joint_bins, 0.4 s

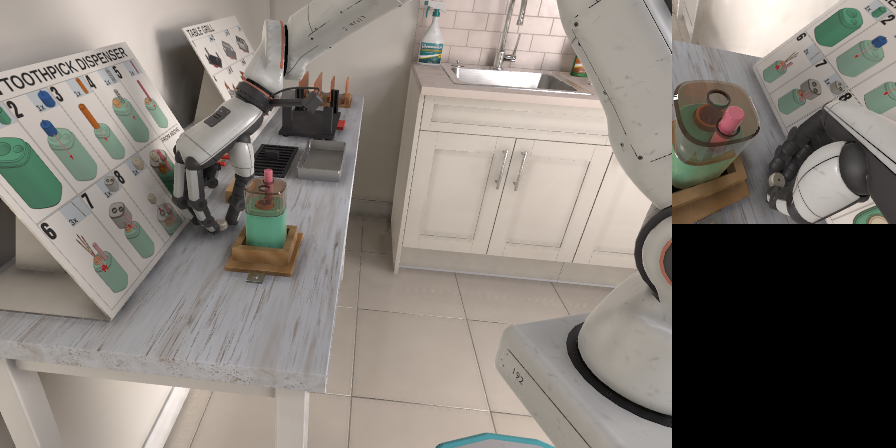R joints 55 33 87 25 67 -116, 527 -425 843, 0 0 -100, 94 34 0, 16, tips 21 47 177, 34 84 178, 9 84 178, -15 57 94, -31 55 85. Torso joints 411. Camera 544 266 1208, -27 -84 -48, -96 27 6

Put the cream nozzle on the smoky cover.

128 128 128 128 128 128 0 129 132 128 127 129 127 128 127 127 127 128 124 129 129 124 128
